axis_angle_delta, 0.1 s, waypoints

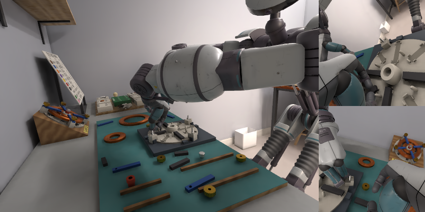R 673 -173 62, 8 34 -94, 100 -5 6, 11, tips 24 36 133, 26 80 135, 9 54 92. L 728 -49 37, 21 -20 -96, 69 72 0, 1, tips 24 -43 133, 27 -72 135, 9 -56 79. Base. Camera 923 626 313, -30 -92 -25, -94 33 -9

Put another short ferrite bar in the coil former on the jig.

right position: 0.3 1.5 -2.0; rotation: -0.82 -0.18 -0.55 0.2; gripper: 1.2; thumb: 0.0 -0.1 0.0; index: 0.0 0.0 0.0; middle: -0.1 0.1 -0.1
left position: 0.0 0.0 0.0; rotation: -0.93 0.02 0.38 0.1; gripper: 0.0; thumb: 0.1 -0.6 -0.3; index: 0.1 0.7 -0.3; middle: 0.0 0.2 0.1
base: 0.0 0.0 0.0
